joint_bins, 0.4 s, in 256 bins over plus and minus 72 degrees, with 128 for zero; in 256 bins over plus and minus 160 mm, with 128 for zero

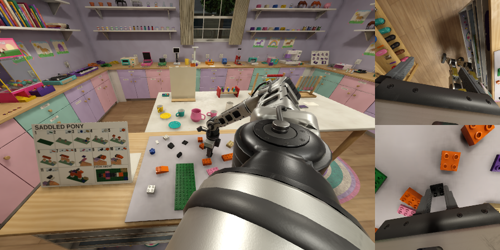R joints 81 94 -128 87 -86 44 -13, 240 -569 27, 0 0 -100, 8 -100 0, 29. L joints -5 115 18 107 117 -94 23, 351 395 406, 0 0 -100, 0 -100 0, 110. Torso joints 461. Base. Head -58 36. Camera 86 -74 590, 43 -69 -59, -85 -53 0

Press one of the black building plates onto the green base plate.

128 127 127 127 129 127 128 1 128 128 128 128 128 128 128 255 128 128 128 128 128 128
